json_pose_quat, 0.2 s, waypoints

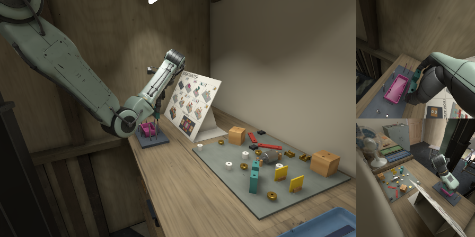R 335 452 979, -23 -7 -97, -29 96 0, 56, tips 19 8 149, 20 112 152, 8 54 76, -13 52 67. Base. Camera 383 -501 1277, 6 93 -37, 99 -9 -7
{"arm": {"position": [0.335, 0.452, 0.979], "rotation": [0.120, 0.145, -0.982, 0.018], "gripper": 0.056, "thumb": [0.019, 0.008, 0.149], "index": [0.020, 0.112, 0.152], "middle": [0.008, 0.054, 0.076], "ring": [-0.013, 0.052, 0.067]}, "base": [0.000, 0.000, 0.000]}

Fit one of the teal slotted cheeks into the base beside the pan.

{"arm": {"position": [0.334, 0.452, 0.978], "rotation": [0.119, 0.149, -0.981, 0.023], "gripper": 0.041, "thumb": [0.021, 0.029, 0.148], "index": [0.021, 0.094, 0.153]}}
